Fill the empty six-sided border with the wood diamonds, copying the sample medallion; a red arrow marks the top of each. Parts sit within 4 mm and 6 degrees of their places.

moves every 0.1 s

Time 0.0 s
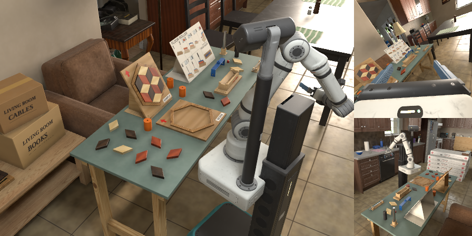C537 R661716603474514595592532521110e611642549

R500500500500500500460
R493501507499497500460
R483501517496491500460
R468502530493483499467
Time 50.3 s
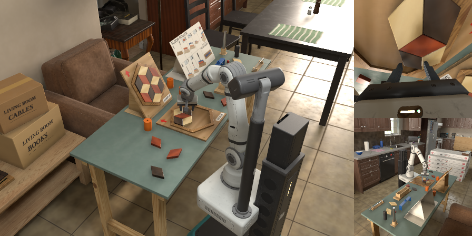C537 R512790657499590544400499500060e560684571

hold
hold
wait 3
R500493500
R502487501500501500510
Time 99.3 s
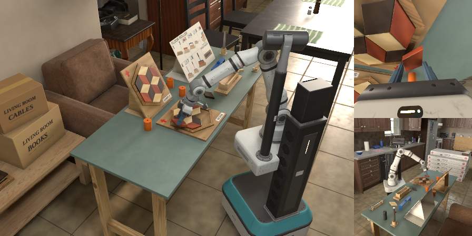C537 R502781619458591499503500400050e607687631

R542500533500479499500
R540500531500480500500
R539501531500480500500
R540502531500480500500
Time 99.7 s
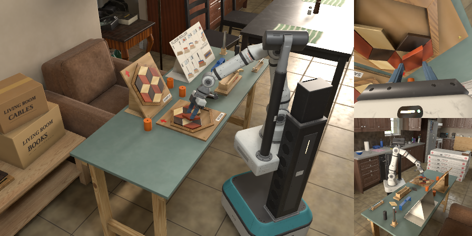C537 R518781632459590487530499405050e621682637

R540503531500480499500
R534505526501483499500
R525506520501487500500
R514508512501493500500
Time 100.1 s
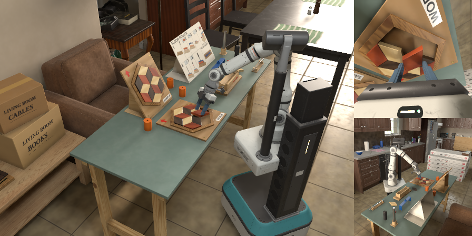C537 R531783642463590479549500413050e629681639

R507508506500496500500
R502506501
hold
hold
hold
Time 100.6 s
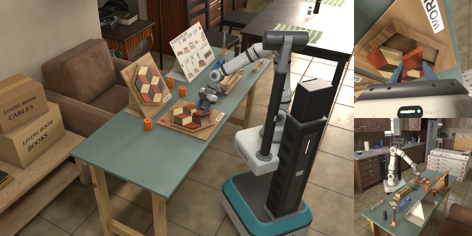C537 R532785642464590478551500414050e629681639

hold
R500501500
R500502500501501500500
R500504500
R500504500
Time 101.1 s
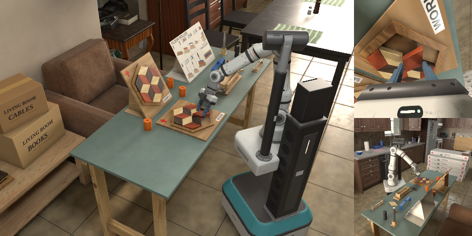C537 R532787642463591479550501414050e629681639

R499505500
R498505500
R498505500
R499505500
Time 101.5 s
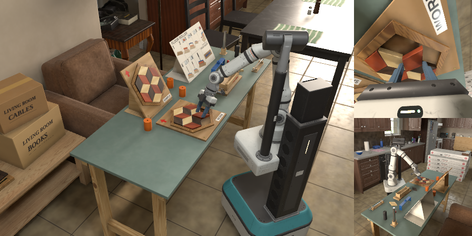C537 R531789642463591479551501414050e627682640

R499504500
R498503500500500500510
R499502500500500500508
hold
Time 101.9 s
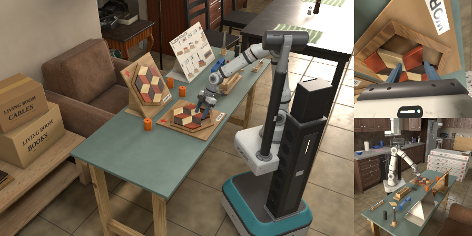C537 R530790642463591479551501414059e625682640

hold
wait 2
R500493500
R500486502500500500510
R503482513500505500500
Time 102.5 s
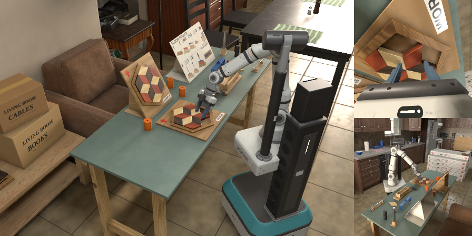C537 R531787643463591479551501414058e627682640

R506484527500511499500
R511488544500517499500
R514494556501522499500
R516498562501524498500
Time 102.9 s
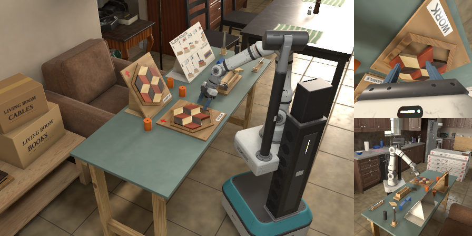C537 R534782658461591487531500405068e632681640

R516500563501525498500
R515501563501525498500
R516501563501525498500
R516502563500525498500
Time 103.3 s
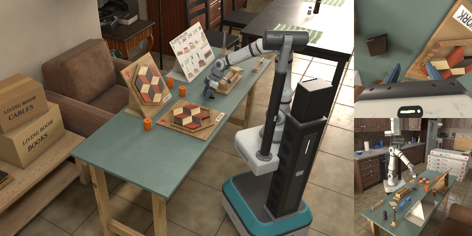C537 R540782684461592501498500400068e631681642

R516505562500524498500
R513508552501520499500
R510511538501515499500
R506511520501509499500
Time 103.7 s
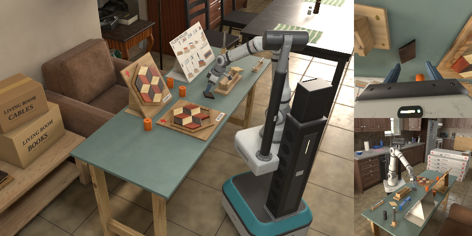C537 R545785704464593511470500405068e627682648

R502510509
R500506502
hold
hold
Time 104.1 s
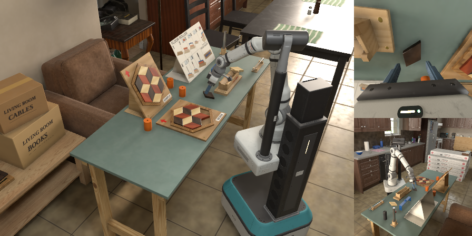C537 R546788707465593513467501406068e625683650

hold
R501506500
R502513500499501500494
R502515500
R501512500
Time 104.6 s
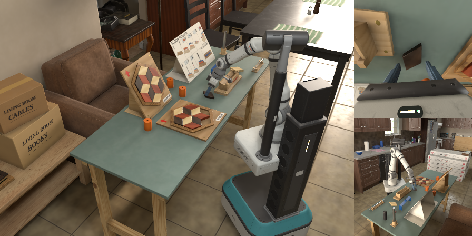C537 R546792707465593512466500406063e624683651

R500507500
R500504500
hold
hold
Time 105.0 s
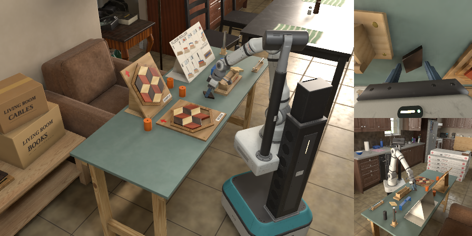C537 R546794707465593512466500406062e623683652

R500500500500500500478
hold
hold
hold
hold
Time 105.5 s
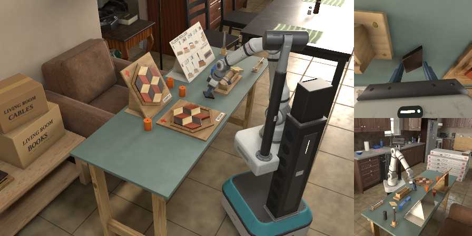C537 R546794707465593512466500406051e623683652

hold
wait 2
R500494500
R500487498
R498477493
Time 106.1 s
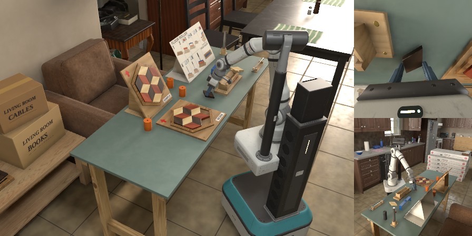C537 R546792707465593512466500406050e624683651

R496471484500501500500
R493475465500503500500
R490483446500506500500
R488491435500507500500
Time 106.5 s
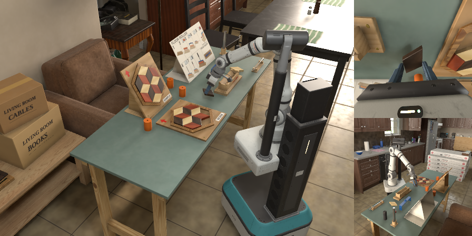C537 R544782694466593514462500408050e631681643

R487495433500506500500
R487500433499506500500
R488502435499506500500
R490505446499505500500
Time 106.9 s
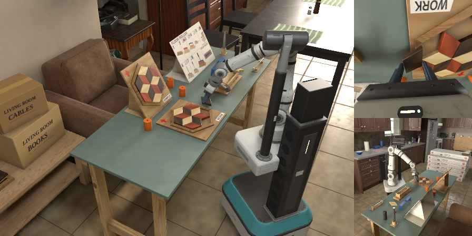C537 R539782667468593518454501411050e636681638

R493507460499504500500
R496510477
R498510490
hold
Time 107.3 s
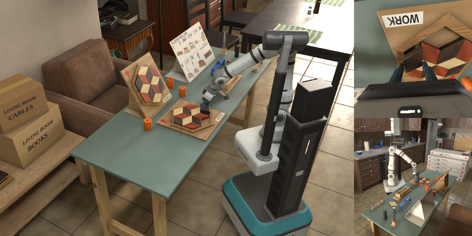C537 R537785656468593518450500413050e634681638

hold
hold
R500500500
R501502500
R501503500500501500500
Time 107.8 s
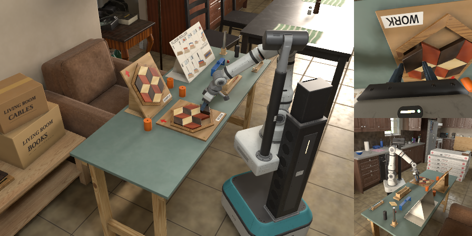C537 R537786656468593518450500413050e634681638

R501504500
R500504500
R500505499
R499505499
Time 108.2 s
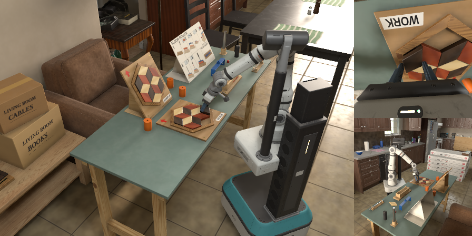C537 R538787656468593518450500414050e633681638

R499505499
R500505500
R500504500
R500504500500500500510
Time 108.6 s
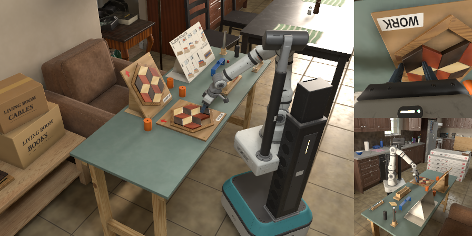C537 R537789656468593518450500414050e631681638

R500502500500500500508
hold
hold
hold
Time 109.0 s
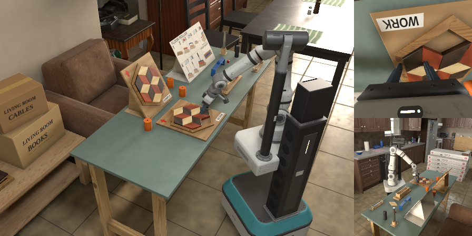C537 R537790656468593518450500414058e631681638

hold
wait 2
R500493500
R501485501500500500510
R503474505
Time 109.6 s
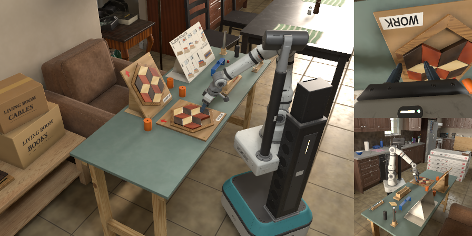C537 R538786656468593518450500414058e633681638

R506468512500501500500
R514470530501503500500
R523477547501505500500
R528485558500505501500
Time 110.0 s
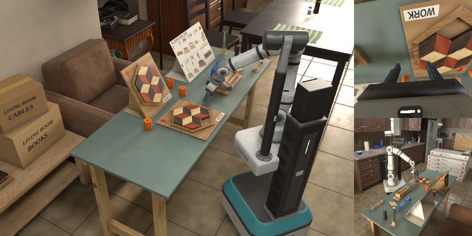C537 R544775670469593520446500416068e642681637

R529490560500505501500
R530494560501506500500
R530496561501506500500
R531498561501506500500
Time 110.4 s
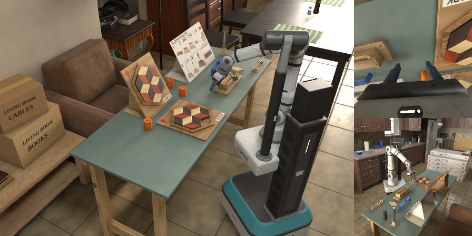C537 R555773694469593522440499420068e645681634

R531499562501506500500
R530499561501506500500
R530499562501506500500
R531500562501505500500
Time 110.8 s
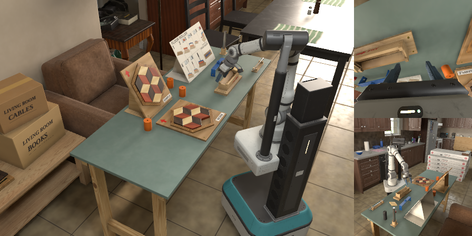C537 R567772718471592525434499425068e640681638

R531501562501505500500
R530501562501506500500
R530502562501506500500
R530503562501506500500
